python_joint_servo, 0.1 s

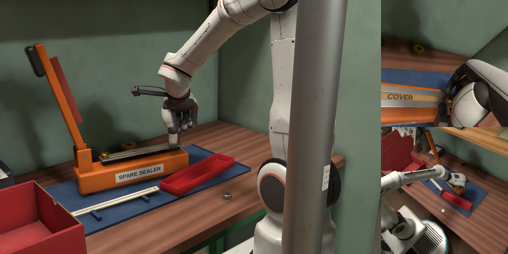R joints 5 1 123 -53 34 58, 593 -104 100, 3 -2 -100, 80 -61 4, 12, tips 24 44 155, 24 93 157, 9 61 106, -14 57 94, -30 55 85. Torso joints 459. Camera -309 541 507, 75 -59 -30, -62 -78 -1
arm.servo_j([0.084, 0.015, 2.148, -0.925, 0.588, 1.016])
arm.gripper.move(0.012)
arm.move_thumb(0.024, 0.044, 0.155)
arm.move_index(0.024, 0.093, 0.157)
arm.move_middle(0.009, 0.061, 0.106)
arm.move_ring(-0.014, 0.057, 0.094)
arm.move_little(-0.030, 0.055, 0.085)
torso.move(0.459)

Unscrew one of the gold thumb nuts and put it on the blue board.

arm.servo_j([0.078, 0.033, 2.129, -0.923, 0.593, 1.015])
arm.gripper.move(0.011)
arm.move_thumb(0.025, 0.043, 0.155)
arm.move_index(0.024, 0.089, 0.156)
arm.move_middle(0.009, 0.062, 0.105)
arm.move_ring(-0.014, 0.057, 0.093)
arm.move_little(-0.030, 0.055, 0.084)
